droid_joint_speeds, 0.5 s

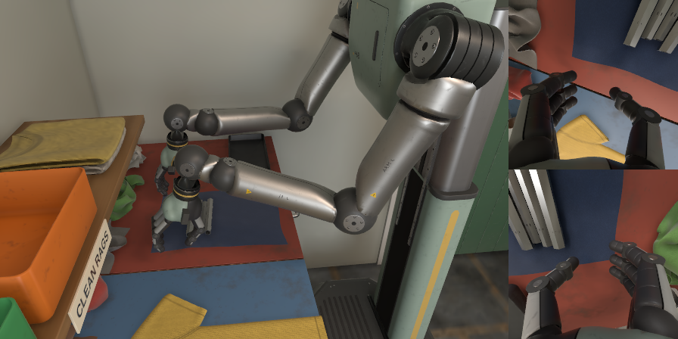R joints 25 -4 -17 78 14 -95 4, 628 -120 849, 15 0 -99, 99 -1 15, 47, tips 0 -31 144, 23 32 147, 0 33 146, -23 33 146. L joints 17 0 -17 93 3 -92 24, 605 128 863, 29 0 -96, -94 -18 -29, 50, tips 0 35 145, 23 -33 147, 0 -33 147, -23 -33 147. Torso joints 812. Base. Camera 444 830 1511, -5 -84 -54, -100 7 -3

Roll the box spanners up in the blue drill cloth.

[0.09, -0.03, 0.09, -0.18, -0.04, 0.04, -0.05, 0.74, 0.000, 0.020, -0.004, 0.000, -0.011, -0.002, 0.000, -0.009, -0.002, 0.000, -0.009, -0.002, 0.28, -0.13, -0.05, -0.51, -0.06, 0.09, -0.07, 0.69, 0.000, -0.007, -0.001, 0.000, 0.004, 0.001, 0.000, 0.004, 0.001, 0.000, 0.004, 0.001, 0.000, 0.000, 0.000, 0.000]
